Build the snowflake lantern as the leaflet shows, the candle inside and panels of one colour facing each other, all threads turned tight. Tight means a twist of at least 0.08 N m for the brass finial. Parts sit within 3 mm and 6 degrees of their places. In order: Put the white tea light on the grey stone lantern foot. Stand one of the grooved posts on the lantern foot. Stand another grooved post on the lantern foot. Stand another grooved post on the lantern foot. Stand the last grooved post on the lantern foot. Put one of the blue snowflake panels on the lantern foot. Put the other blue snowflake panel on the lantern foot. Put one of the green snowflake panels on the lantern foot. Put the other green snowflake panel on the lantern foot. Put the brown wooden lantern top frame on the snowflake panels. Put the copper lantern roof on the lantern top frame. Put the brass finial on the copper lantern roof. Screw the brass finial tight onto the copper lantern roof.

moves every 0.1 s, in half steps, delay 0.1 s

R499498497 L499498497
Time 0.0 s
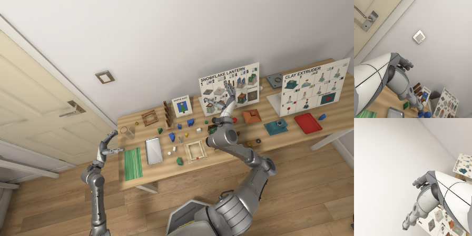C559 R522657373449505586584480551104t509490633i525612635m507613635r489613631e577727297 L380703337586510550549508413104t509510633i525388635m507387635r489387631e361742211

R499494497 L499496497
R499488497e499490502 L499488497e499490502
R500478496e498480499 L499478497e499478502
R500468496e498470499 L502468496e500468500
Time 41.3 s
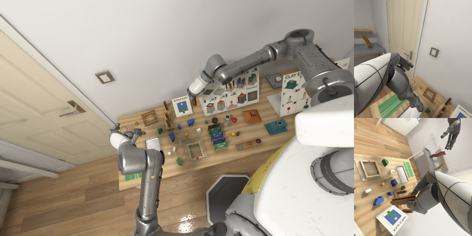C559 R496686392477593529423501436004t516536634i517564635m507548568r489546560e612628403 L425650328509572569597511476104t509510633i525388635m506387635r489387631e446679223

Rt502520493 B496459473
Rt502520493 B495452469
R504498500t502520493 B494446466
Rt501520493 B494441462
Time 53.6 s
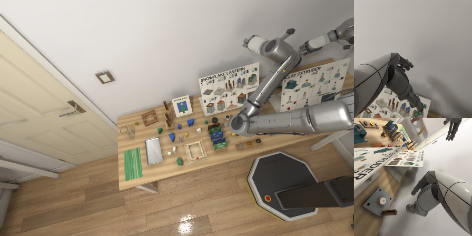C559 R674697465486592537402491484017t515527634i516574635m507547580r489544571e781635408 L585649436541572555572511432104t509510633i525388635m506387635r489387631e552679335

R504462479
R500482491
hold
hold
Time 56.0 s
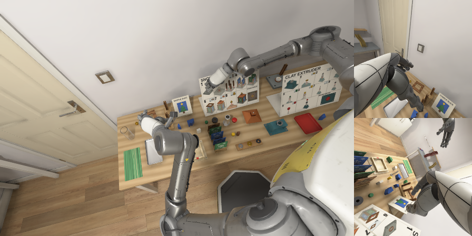C559 R515691401470592525422492438017t515527634i516574635m507547580r489544571e633633407 L449649335509572569596511476104t509510633i525388635m506387635r489387631e468679229

B500517514
B500507506
hold
hold
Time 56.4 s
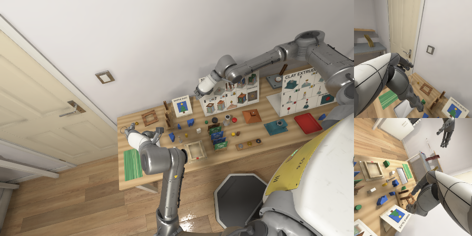C559 R505691394469592524424492435017t515527634i516574635m507547580r489544571e625633405 L441649325507572569597511479104t509510633i525388635m506387635r489387631e466679223

hold
hold
hold
hold
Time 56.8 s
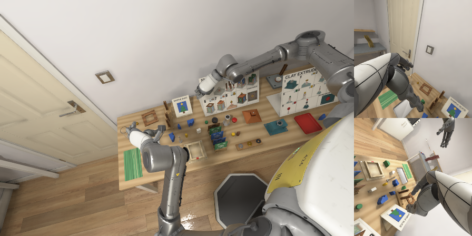C559 R506691395469592523424491435017t515527634i516574635m507547580r489544571e625633405 L442649326506572569597511479104t509510633i525388635m507387635r489387631e466679223

hold
hold
R481512493500506500500
R454526486503514499500
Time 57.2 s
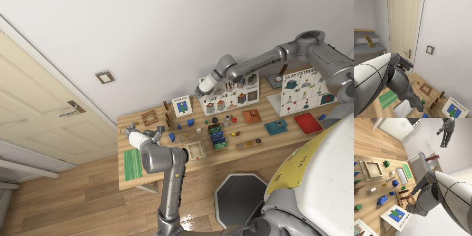C559 R505691395469592523424491435017t515527634i516574635m507547580r489544571e625633405 L442649326506572569597511479104t509510633i525388635m506387635r489387631e466679223

R427538477504520497500
R412546471504524497500
R403552469504526497500
R405552470505526498500
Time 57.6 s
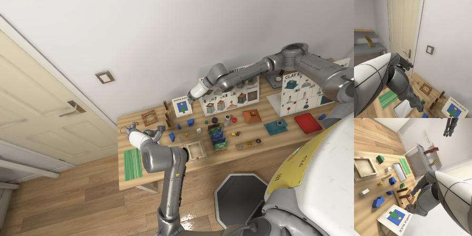C559 R492699392474592528417493445017t515527634i516574635m507547580r489544571e612646401 L442649326506572569597511479104t509510633i525388635m506387635r489387631e466679223

R405552470505526498500
R403552469504528500500
R403550469504528500500
R403552469505528498500
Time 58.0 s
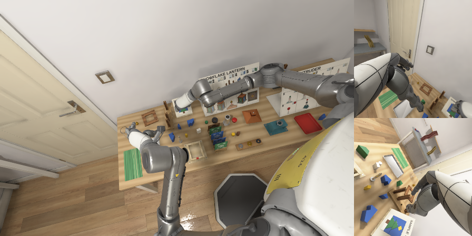C559 R472710386483592534408496462017t515527634i516574635m507547580r489544571e590660389 L442649326506572569597511479104t509510633i525388635m507387635r489387631e466679223

R407550471505526498500
R413548472505524498500
R431536477504520500500
R453524483504514502500
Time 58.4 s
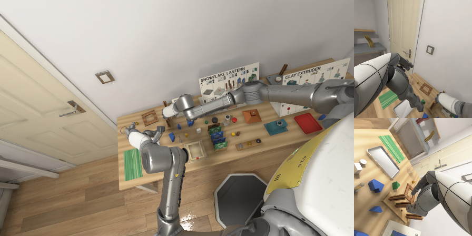C559 R450723380493592539402500482017t515527634i516574635m507547580r489544571e564667368 L442649326506572569597511479104t509510633i525388635m507387635r489387631e466679223

R478512491
hold
hold
R504498502
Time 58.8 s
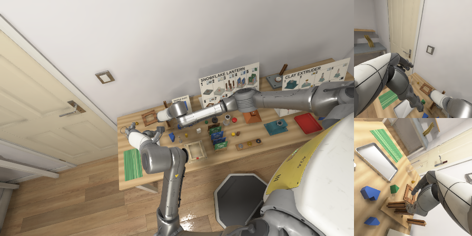C559 R445725379495592540401500486017t515527634i516574635m507547580r489544571e560667364 L442649326506572569597511479104t509510633i525388635m507387635r489387631e466679223

R501500503
R499516511
R501534521
R500548527
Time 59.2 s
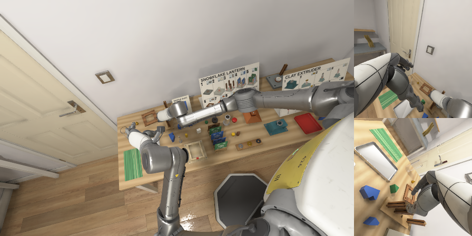C559 R445727380494591540401500486017t515527634i516574635m507547580r489544571e559667363 L442649326506572569597511479104t509510633i525388635m506387635r489387631e466679223

R500554527502500501500
R501546521
R502534510
R503516504
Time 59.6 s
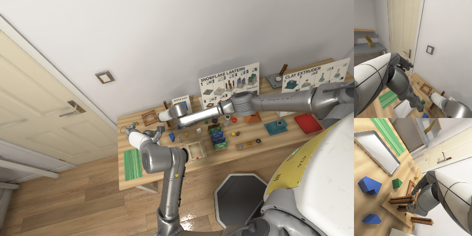C559 R444738385494591541401500486017t515527634i516574635m507547580r489544571e555667358 L442649326506572569597511479104t509510633i525388635m506387635r489387631e466679223

hold
hold
Rt501502500i500499500
Rt501505500i500496500
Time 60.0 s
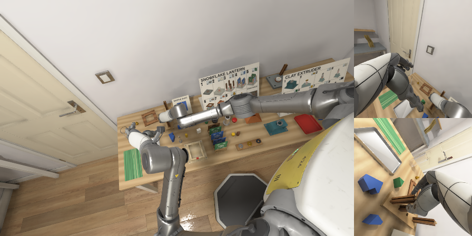C559 R444740386494591541401500486017t515527634i516574635m507547580r489544571e554667357 L442649326506572569597511479104t509510633i525388635m507387635r489387631e466679223

Rt501505500
Rt501505500i500496500
Rt501504500i500496500
Rt501504500i500496500
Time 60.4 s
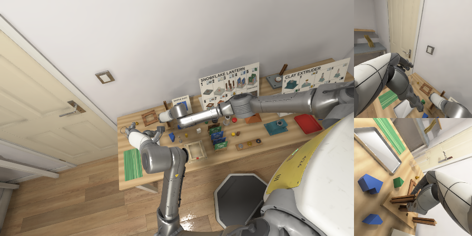C559 R444740386494591541401500486010t516533634i517571635m507547580r489544571e554667357 L442649326507572569597511479104t509510633i525388635m506387635r489387631e466679223

Rt501504500i500496500
Rt500504500i500495500
Rt500504499i500496499
Rt501512496i502488496m500499497r500500498
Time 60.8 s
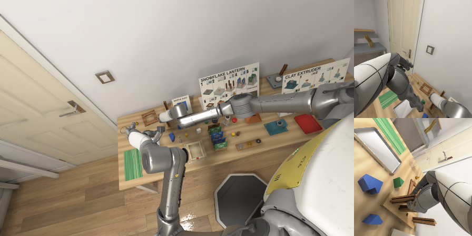C559 R444740386494591541401500486005t516536635i516567636m507548580r489544571e554667357 L442649326506572569597511479104t509510633i525388635m506387635r489387631e466679223

Rt502519493i503481493r500500497
Rt502521492i504481492m500500496r500500497
Rt502521492i504480492m500500497r500500497
Rt502521492m500500497r500500497
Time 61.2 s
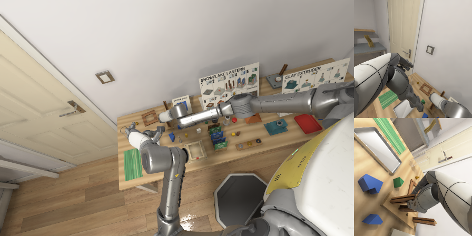C559 R444740386494591541401500486003t516537634i517566635m507547577r489544568e554667357 L442649326507572569597511479104t509510633i525388635m506387635r489387631e466679223

Rt502520493m500500497r500500497
Rt502520493m500500497r500501497
Rt502520493m500500497r500501497
Rt502521492m500500497r500501497
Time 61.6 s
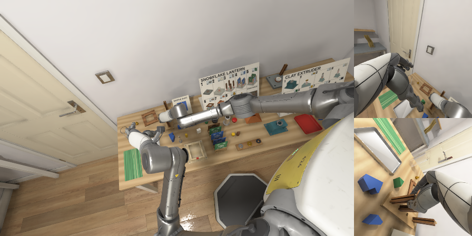C559 R444740386494591541401500486003t516537634i519566635m507547574r489544564e554667357 L442649326506572569597511479104t509510633i525388635m506387635r489387631e466679223

Rt502521492m500500497r500501497
R505498498t503521492m500500497
Rt503521493m500501497r500501499
R507498499t503520493
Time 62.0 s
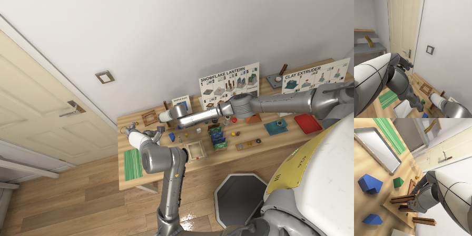C559 R444740386494591541401500486003t516538634i519566635m507547569r489546561e555668357 L442649326507572569597511479104t509510633i525388635m506387635r489387631e466679223

Rt503520493m500501499
R504498500t503521492
hold
R503488499
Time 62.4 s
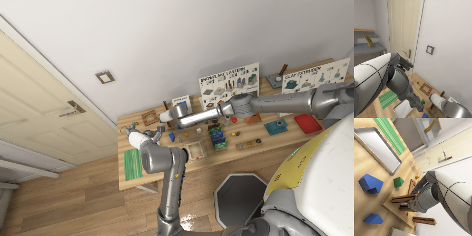C559 R444740386494591541401500486003t516538634i519566635m507548568r489546560e555668357 L442649326506572569597511479104t509510633i525388635m507387635r489387631e466679223

R505470498
R513448497500498500500
R530430495500492500500e539490560
R546418494500486500500
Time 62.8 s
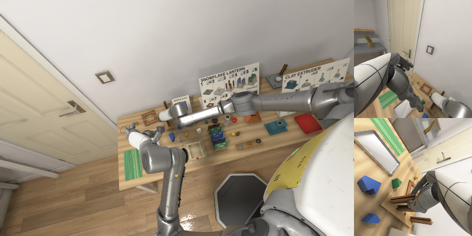C559 R445735386494591541401500486003t516538634i519566635m507548568r489546560e558668361 L442649326507572569597511479104t509510633i525388635m506387635r489387631e466679223

R563414491498482499500
R569412488498478499500
R573412488499478497500
R575416488499476497500
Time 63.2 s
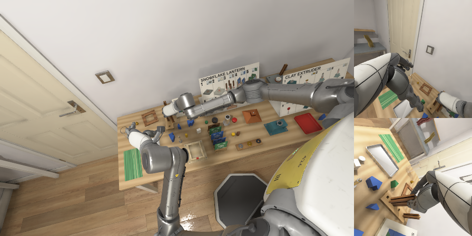C559 R456717384488591540404499473003t516538634i519566635m507548568r489546561e573665377 L442649326507572569597511479104t509510633i525388635m507387635r489387631e466679223

R578420488498474499500
R585424487498472499500
R592430486499472497500e577442561
R595438485499470497500e580438556
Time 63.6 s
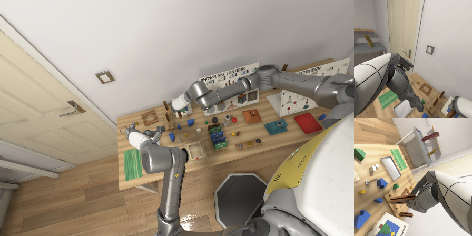C559 R474698381480590538411499454003t516538634i519566635m507548568r489546561e594654394 L442649326507572569597511479104t509510633i525388635m506387635r489387631e466679223

R595446485496470498500e580438547
R585456487496474498500
R565468490498480499500
R539482493499486497500
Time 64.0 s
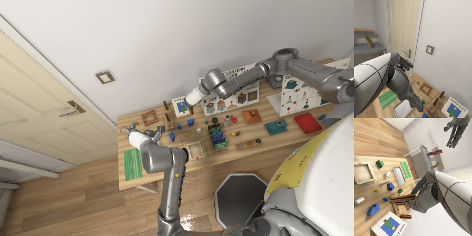C559 R492688378472590533422499437003t516538634i519566635m507548568r489546561e610644401 L442649326507572569597511479104t509510633i525388635m506387635r489387631e466679223

R516492495
hold
hold
hold
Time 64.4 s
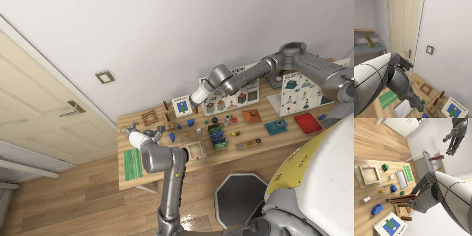C559 R496686377472591531425500434003t516538634i519566635m507548568r489546561e611642402 L442649326506572569597511479104t509510633i525388635m506387635r489387631e466679223

hold
Rt505521492
Rt505521492
Rt506521492
